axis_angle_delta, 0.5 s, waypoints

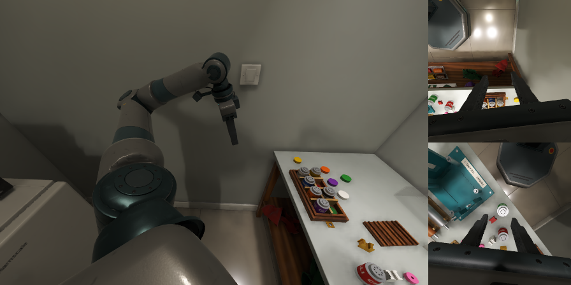R 425 -167 178, 0 0 -100, -9 100 0, 58. L 436 407 269, 23 -13 -96, 50 87 0, 58. Base. Head 55 38. Camera 104 71 607, 45 64 -62, 82 -58 0

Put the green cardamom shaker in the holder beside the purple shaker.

right position: 0.0 0.0 0.0
left position: 0.0 0.1 0.0
base: 0.0 0.0 1.8
